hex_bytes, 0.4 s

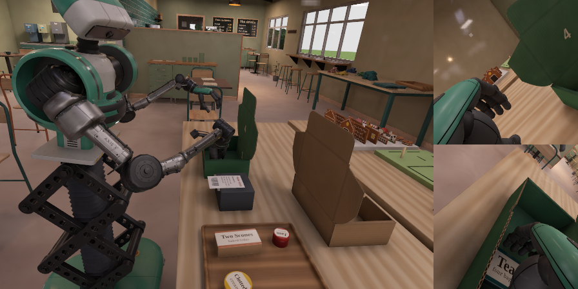R 13 488 935, 0 100 1, -11 -1 99, 71, tips 15 3 125, 21 89 125, 4 90 125, -13 90 121, -27 89 109. L -3 340 1273, 45 89 -12, -86 46 23, 40, tips 15 -19 124, 21 -74 125, 4 -74 125, -13 -75 121, -28 -77 109. Base. Camera 1315, 2 39 92, 100 -5 0

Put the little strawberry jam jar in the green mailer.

80374A4167FF7F583A41180080080080080080080080080080080080080080080080080080080080080096D800800800800800800800800800800800800800800800800800800
